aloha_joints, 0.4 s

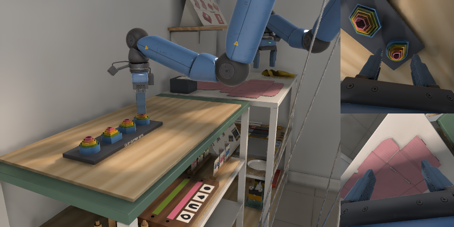R joints 7 29 85 0 -114 -7, 591 -276 152, 0 0 -100, 0 100 0, 94. L joints 35 9 102 0 -111 -144, 412 446 79, 0 0 -100, 95 -33 0, 58. Torso joints 773. Base. Camera -490 789 335, 86 -43 -28, -45 -89 -2
[0.605, 0.159, 1.773, 0.000, -1.932, -2.508, 0.62, 0.118, 0.511, 1.484, 0.000, -1.995, -0.118, 1.00, 0.773, 0.000, 0.000, 0.000]

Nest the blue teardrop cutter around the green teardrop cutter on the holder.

[0.573, 0.377, 1.573, 0.000, -1.953, -2.476, 1.00, 0.118, 0.512, 1.482, 0.000, -1.994, -0.118, 1.00, 0.773, 0.000, 0.000, 0.000]
